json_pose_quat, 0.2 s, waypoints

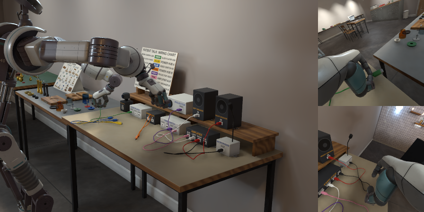R 579 -513 1038, 26 0 -97, -1 -100 0, 20, tips 24 30 133, 25 86 135, 9 54 93. L 672 356 828, 10 21 -97, 91 -42 0, 0, tips 24 -47 134, 28 -66 136, 9 -56 79. Base. Camera -582 -2102 1571, 57 78 -26, 81 -59 0
{"right": {"position": [0.579, -0.513, 1.038], "rotation": [0.001, 0.992, -0.004, 0.129], "gripper": 0.020, "thumb": [0.024, 0.030, 0.133], "index": [0.025, 0.086, 0.135], "middle": [0.009, 0.054, 0.093]}, "left": {"position": [0.672, 0.356, 0.828], "rotation": [0.065, -0.838, -0.533, -0.099], "gripper": 0.000, "thumb": [0.024, -0.047, 0.134], "index": [0.028, -0.066, 0.136], "middle": [0.009, -0.056, 0.079]}, "base": [0.000, 0.000, 0.000]}

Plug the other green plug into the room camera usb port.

{"right": {"position": [0.579, -0.513, 1.037], "rotation": [0.001, 0.992, -0.004, 0.128], "middle": [0.009, 0.054, 0.092]}, "left": {"position": [0.671, 0.339, 0.849], "rotation": [0.062, -0.881, -0.458, -0.102], "thumb": [0.026, -0.061, 0.126], "index": [0.031, -0.053, 0.128]}}
